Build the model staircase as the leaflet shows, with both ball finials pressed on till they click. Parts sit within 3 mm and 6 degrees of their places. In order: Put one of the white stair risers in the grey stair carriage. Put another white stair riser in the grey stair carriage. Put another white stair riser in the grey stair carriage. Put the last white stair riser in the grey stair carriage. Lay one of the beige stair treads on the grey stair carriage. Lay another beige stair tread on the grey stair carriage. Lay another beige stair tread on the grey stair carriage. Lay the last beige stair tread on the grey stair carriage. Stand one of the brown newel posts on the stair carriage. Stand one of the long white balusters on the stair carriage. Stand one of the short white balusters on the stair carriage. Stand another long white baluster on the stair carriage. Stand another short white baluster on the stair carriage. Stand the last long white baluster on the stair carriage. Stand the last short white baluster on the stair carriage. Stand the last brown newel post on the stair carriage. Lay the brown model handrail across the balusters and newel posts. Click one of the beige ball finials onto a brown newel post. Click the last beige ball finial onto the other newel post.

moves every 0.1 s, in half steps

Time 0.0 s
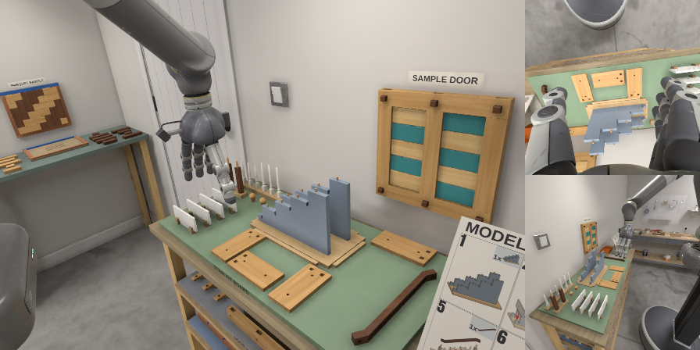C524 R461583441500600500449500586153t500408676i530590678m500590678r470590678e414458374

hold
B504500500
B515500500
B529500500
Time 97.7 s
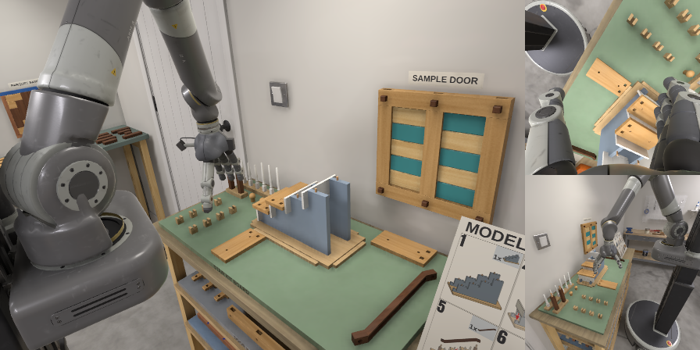C524 R457608479501600501531499595153t500404674i530594676m500593677r470593677e450463415

R464526441502556501500
R462530440500556500500
R463534438500554500500
R469546440500538500500
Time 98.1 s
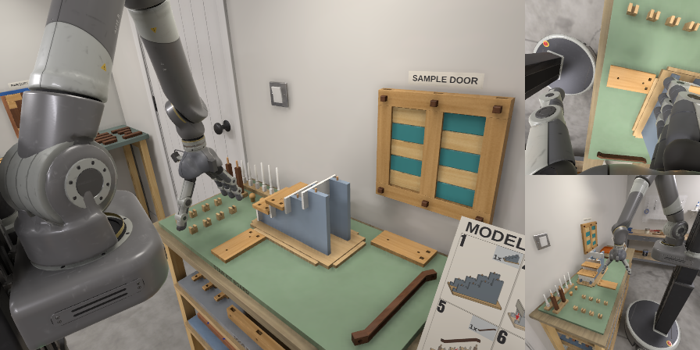C524 R448615465502600501568498573153t500404674i530594676m500593677r470593677e443461414

R480556450500522500500
R504560481499510502500
R533558516
R557558547
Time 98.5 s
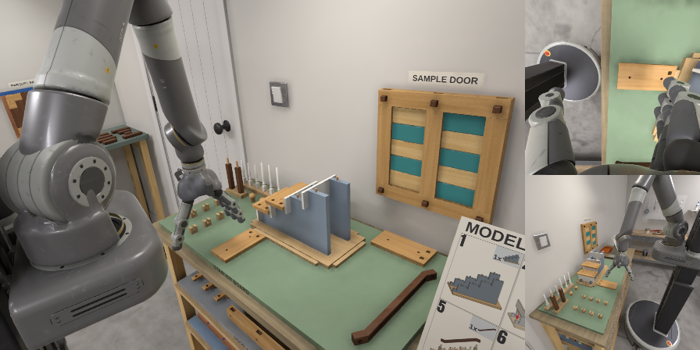C524 R449628461501600501575498566153t500404674i530594676m500593677r470593677e444467423

R569554565
R564548565
R552542551
R529534529
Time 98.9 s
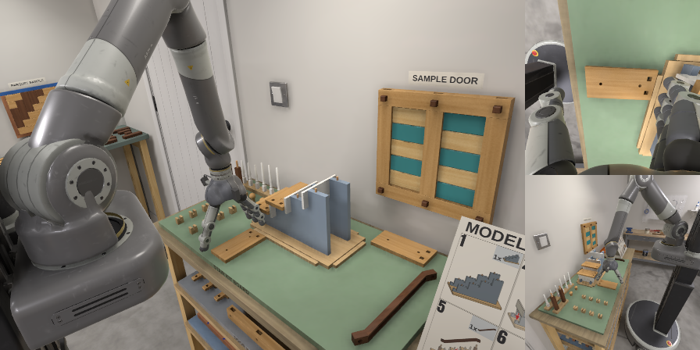C524 R463639474501600500575499566153t500404674i530594676m500593677r470593677e455480433

R508530509
R500520500
R500510500
R500504500
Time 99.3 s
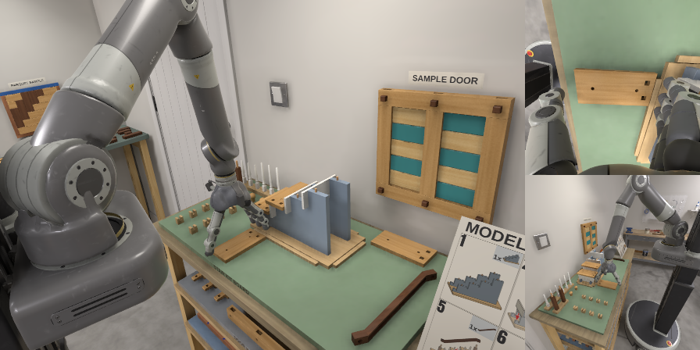C524 R464644475501600501575499566153t500404674i530594676m500593677r470593677e456484437

R500502500
hold
hold
R500500500
R500504500
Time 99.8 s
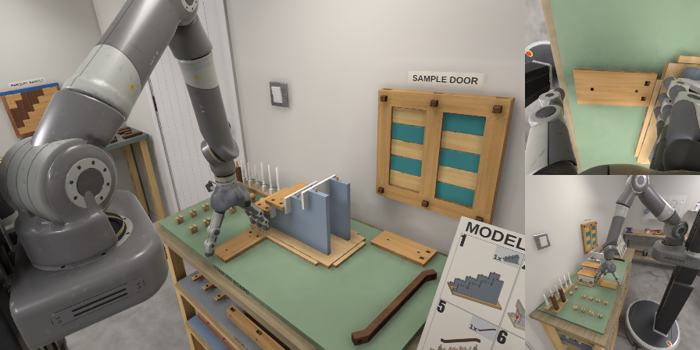C524 R464645475501600501575498566153t500404674i530594676m500593677r470593677e456484437

R500508500
R502510501501502498500
R502510501
R500510500
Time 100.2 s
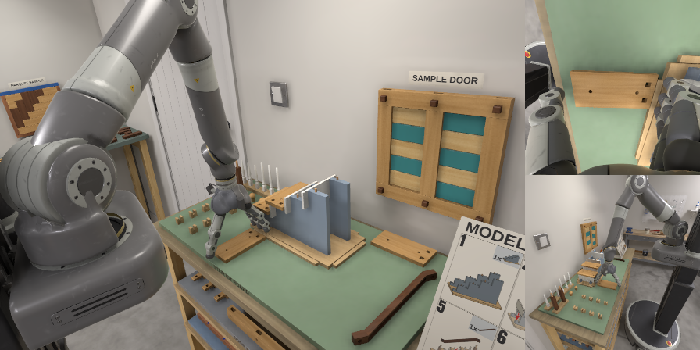C524 R464647476502600501575498566153t500404674i530594676m500593677r470593677e455486438

R500512500
R500512500
R498508499
R496504495
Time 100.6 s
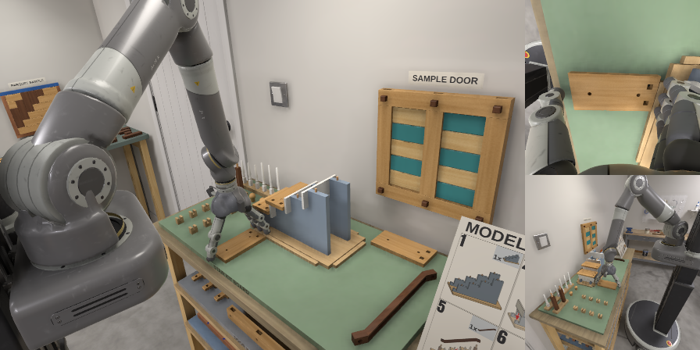C524 R464649475502600502575497566153t500404674i530594676m500594677r470594677e455487440

R493504492
R493504492
R492502494
R492500491r500499500
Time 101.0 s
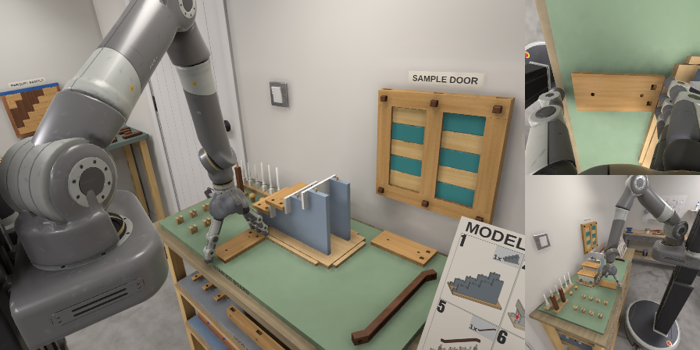C524 R462649474503600502575497566153t500404674i530594676m500594676r470594676e454487440

R490500490
R490502493i500499500
R492502494
R492500491
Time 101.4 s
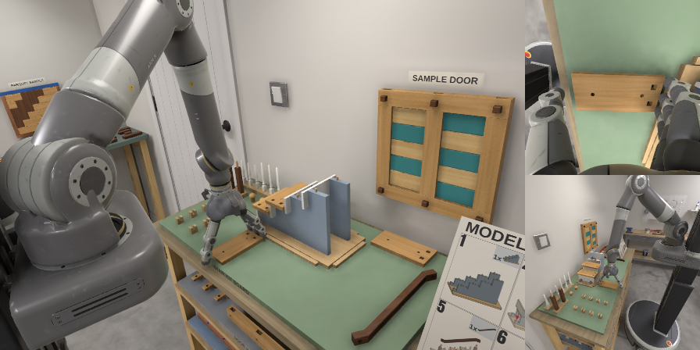C524 R461650472502600502575497566153t500404674i530594676m500594676r470594676e452487440

R492500491i500499501
R493500492i500499501m500498500
R492500494r500498501
R490500493r500499501
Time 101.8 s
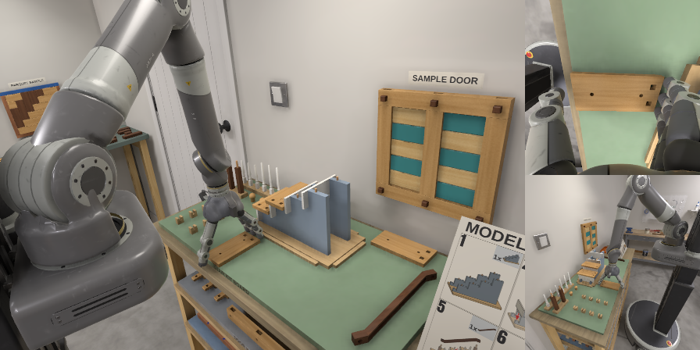C524 R459649471502600502575497566153t500404674i530594677m500593676r470593676e451486440

R493500492
R500500497
R505502504m500500501
R506504505m500501500
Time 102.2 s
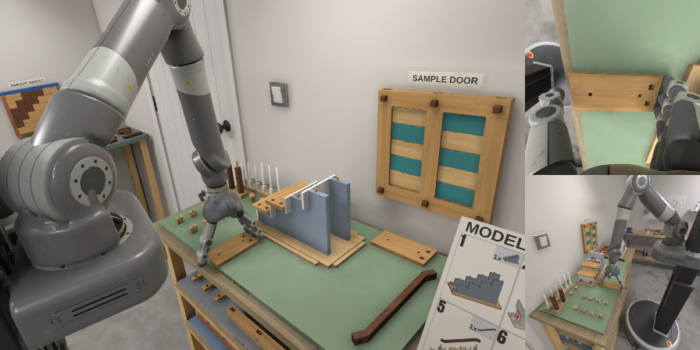C524 R459650471502600501575498566153t500404674i530593677m500593676r470593677e451486440

R506504505
R504504505503500500500
R502508504
R500510500
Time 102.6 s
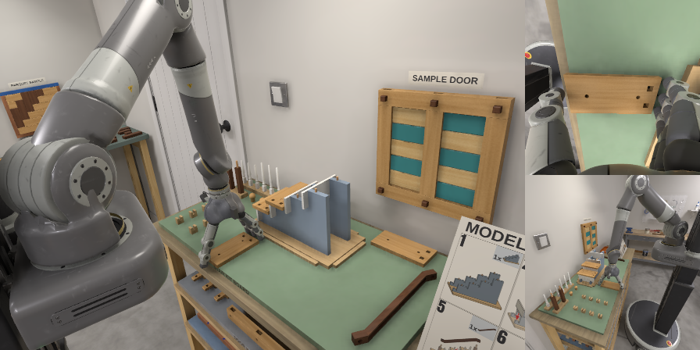C524 R459651472502600502575497566153t500404674i530593677m500594676r470593677e452487441

R500508500
hold
Rr500500499
hold
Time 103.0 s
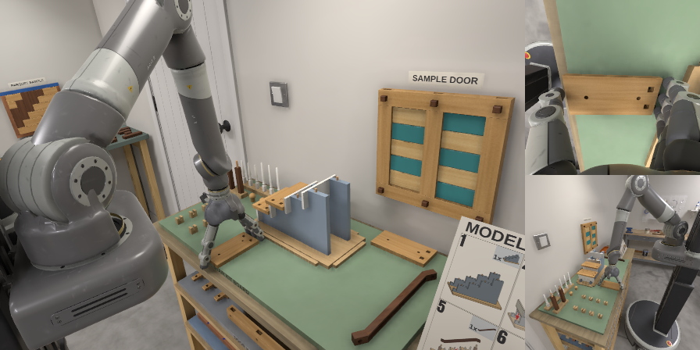C524 R459652472503600503575496566153t500404674i530593677m500594676r470593676e451488442

Ri500500499
Rt500505502i500495501m500497502r500497502
R501502498t500506502m500496502r500498502
Rm500496502
Rt500502501i500492501m500495501r500495501
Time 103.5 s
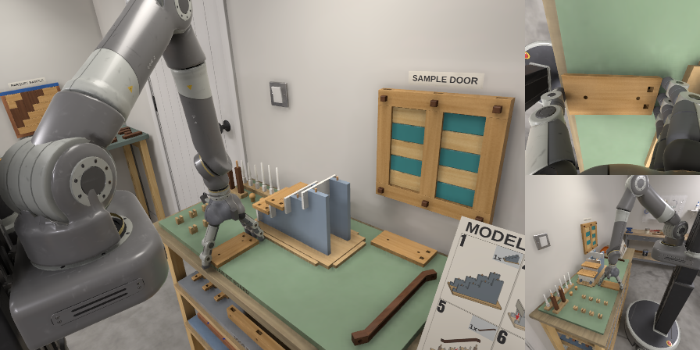C524 R460652472503600503575496566153t500409676i530590677m500592677r470592677e451488442

R498502499t500496499m500495501r500494501
Ri500496501m500495501
Ri500500501m500494501r500494501
Rm500494501r500494501
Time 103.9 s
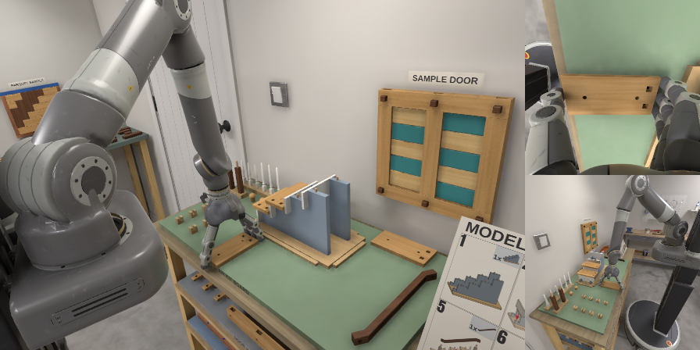C524 R460652472503600503575496566153t500405675i530586678m500588678r470588678e451488442

Rm500494501r500494501
Rm500494500r500494500
Rr500497500
Rt500506503i500499501m500499501r500498501
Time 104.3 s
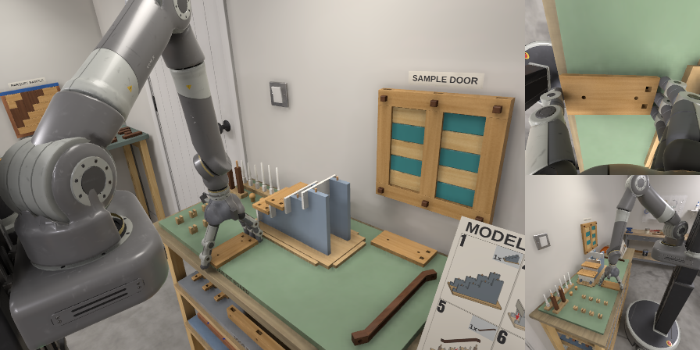C524 R460652472503600503575496566153t500404674i530586678m500584677r470584677e451488442

Rt500513505i500495501m500497502r500496502
Rt500519507i500491502m500493503r500492503
Rt500518506i500489503m500489503r500489503
Rm500488503r500487503
